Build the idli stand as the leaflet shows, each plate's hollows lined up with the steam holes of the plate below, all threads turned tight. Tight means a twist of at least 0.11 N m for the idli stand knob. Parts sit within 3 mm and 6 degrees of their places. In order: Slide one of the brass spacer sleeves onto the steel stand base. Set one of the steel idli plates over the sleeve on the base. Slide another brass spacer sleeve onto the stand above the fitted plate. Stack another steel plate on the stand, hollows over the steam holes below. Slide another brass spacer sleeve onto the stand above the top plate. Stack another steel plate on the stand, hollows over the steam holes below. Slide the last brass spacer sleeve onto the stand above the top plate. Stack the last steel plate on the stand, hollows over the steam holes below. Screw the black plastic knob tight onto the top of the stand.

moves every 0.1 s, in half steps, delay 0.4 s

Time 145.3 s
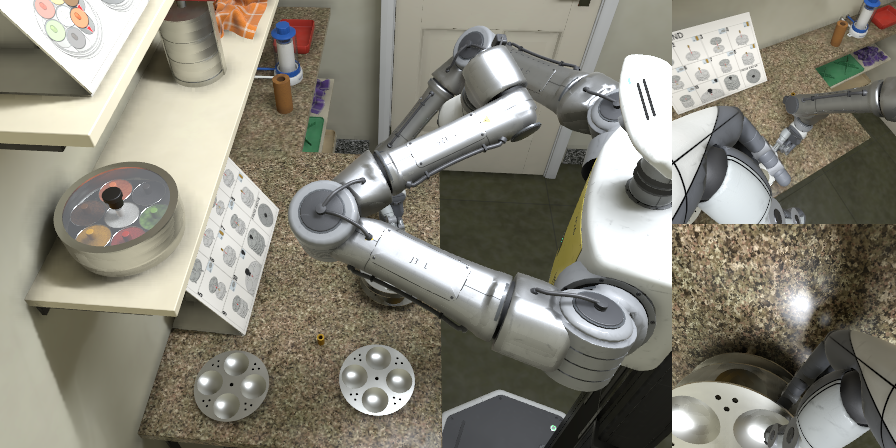C550 R528802488514528405494596527004t516536634i517565635m507546574r489543568e578692535 L562688469554578532583453471013t515470634i516429636m507453580r489456571e492664392

R505486546
R504490529
hold
hold
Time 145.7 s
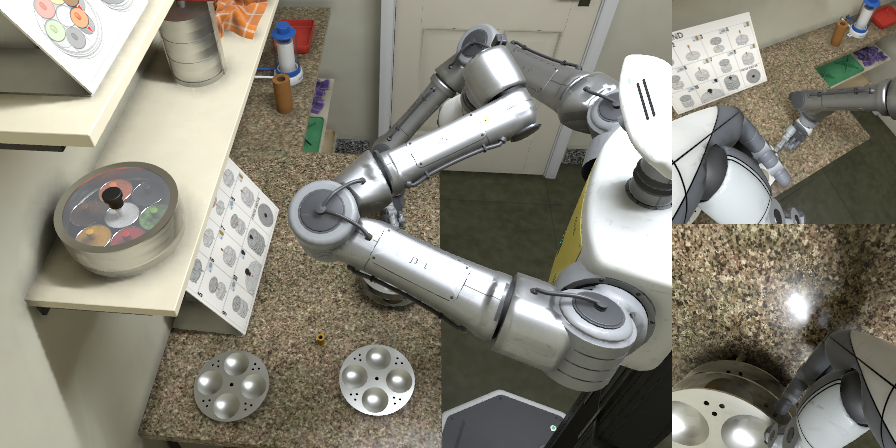C550 R529801494514528405494596528004t516536634i517565635m507547578r489543571e580692537 L562688469555578532583453471013t515470634i516429636m507453580r489456571e492664392

hold
hold
hold
R495490512504500501500t499496500i499504500
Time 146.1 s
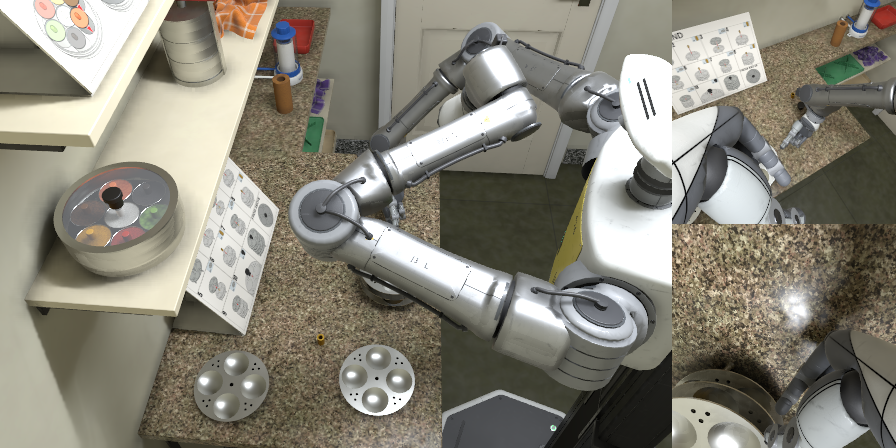C550 R529799500514528405494596527004t516536634i517565635m507547580r489543571e582692538 L563688469554578531584453471013t515470634i516429636m507453580r489456571e492664392

R485484527509498502500t499493500i500507500e485490496
R471484541513498506500t499492500i500508500e482486493 L501500496
R460492547519496508500e473494488 L501502496
R452500557524496512500e473496485
R446502561528494516500 L503502497
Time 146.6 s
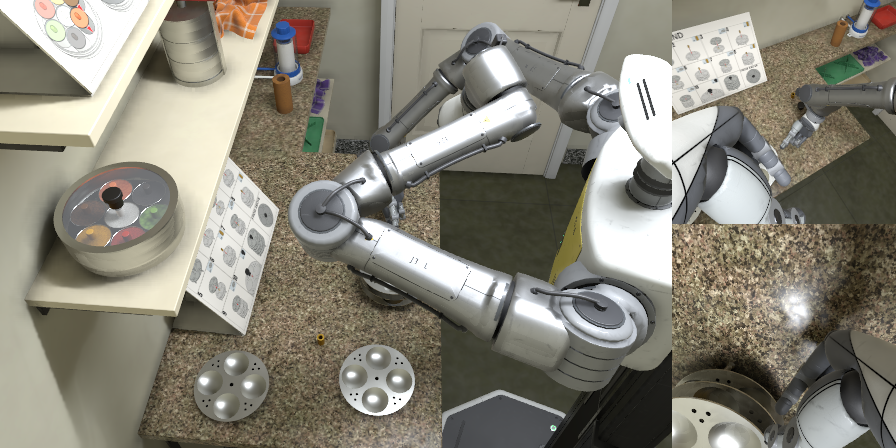C550 R529799501514529405494596528005t516535634i517566635m507547580r489543571e582691538 L563688469555578532583453471013t515470634i516429636m507453580r489456571e492664392

R444504563530494520500
R447506560530494523500 L504502495
R451506558529494525500
R455506553528492526500e485504490 L501500496
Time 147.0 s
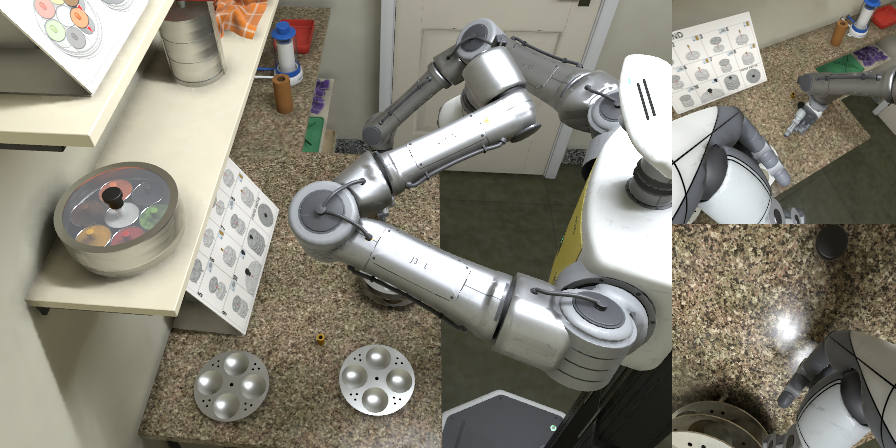C550 R521798512515541410488591539016t515528634i517574635m507547580r489543571e578688536 L562689469554578532584453471013t515470634i516429636m507453580r489456571e492664392

R457504550525492529500e488506492
R463504547524492531500 L501500496
R467504545522492529500
R471504544521490531500
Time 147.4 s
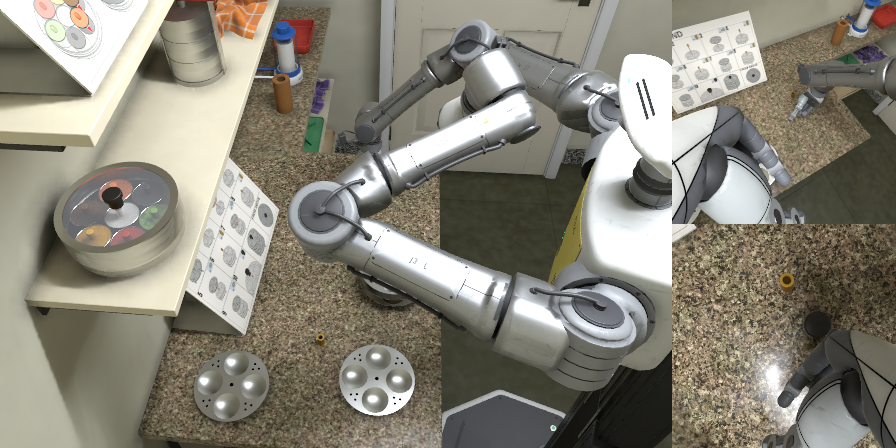C550 R509800526511560421473578556017t515528634i517574635m507547580r489543571e575688534 L563690469554578532583453471013t515470634i516429636m507453580r489456571e492665392

R474502543520490532500
R476502540516488534500
R480502536514488533500
R482502534513488534500
